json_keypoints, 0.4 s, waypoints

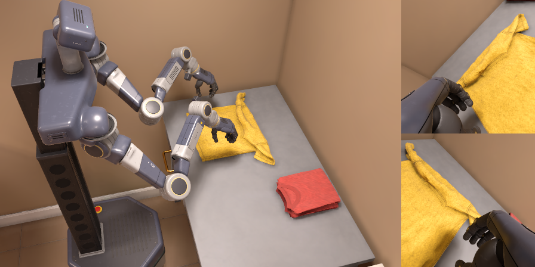R 546 -70 955, -4 -2 -100, 99 17 -4, 35, tips 15 22 125, 21 71 125, 4 72 125, -12 72 122, -27 75 110. L 545 215 954, -4 1 -100, -98 20 4, 34, tips 14 -22 124, 21 -72 125, 4 -72 125, -13 -72 122, -28 -74 109. Base. Camera 195 -1142 2180, 16 67 -73, 97 -23 0
{"right": {"points": [551.0, -67.8, 1075.0, 519.0, -74.1, 956.3, 573.1, -65.0, 954.0], "thumb": [15.1, 21.7, 124.5], "index": [20.7, 71.2, 125.4], "middle": [4.1, 72.0, 125.3], "ring": [-12.4, 72.4, 121.5], "little": [-27.1, 74.6, 109.6]}, "left": {"points": [550.2, 214.0, 1074.1, 518.5, 220.8, 955.4, 571.7, 209.6, 953.1], "thumb": [14.5, -22.5, 124.3], "index": [20.9, -71.7, 125.1], "middle": [4.1, -72.1, 125.2], "ring": [-12.7, -72.5, 122.1], "little": [-27.9, -74.0, 109.3]}, "base": [0.0, 0.0, 0.000]}

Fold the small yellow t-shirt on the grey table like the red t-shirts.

{"right": {"points": [476.6, -50.9, 1011.6, 449.4, -48.5, 891.6, 503.7, -53.1, 891.6], "thumb": [15.3, 21.8, 124.5], "index": [20.8, 71.1, 125.4], "middle": [4.1, 71.0, 125.3], "little": [-27.1, 73.6, 109.6]}, "left": {"points": [476.1, 226.5, 1010.8, 448.9, 228.2, 890.8, 503.4, 223.5, 890.9], "thumb": [14.6, -22.2, 124.3], "index": [20.8, -71.8, 125.1], "middle": [4.1, -71.1, 125.2], "ring": [-12.7, -71.5, 122.1], "little": [-28.0, -74.2, 109.3]}, "base": [-0.1, 0.0, 0.000]}
